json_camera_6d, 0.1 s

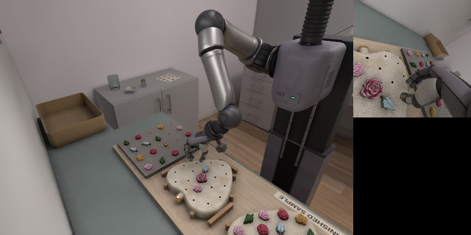R 68 140 710, 5 86 51, -92 -16 36, 21, tips 13 22 104, 20 55 105, 5 56 105, -9 34 55. Base. Camera 569, -5 -86 -51
{"arm": {"position": [0.068, 0.140, 0.710], "rotation": [-0.390, 0.481, -0.785, -0.919, -0.161, 0.359], "gripper": 0.021, "thumb": [0.013, 0.022, 0.104], "index": [0.020, 0.055, 0.105], "middle": [0.005, 0.056, 0.105], "ring": [-0.009, 0.034, 0.055]}, "base": [0.000, 0.000, 0.000]}

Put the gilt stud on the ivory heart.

{"arm": {"position": [0.038, 0.120, 0.741], "rotation": [-0.413, 0.477, -0.776, -0.909, -0.173, 0.378], "gripper": 0.020, "thumb": [0.013, 0.023, 0.105], "index": [0.020, 0.056, 0.105], "middle": [0.005, 0.056, 0.105], "ring": [-0.009, 0.034, 0.056]}, "base": [0.000, 0.000, 0.000]}
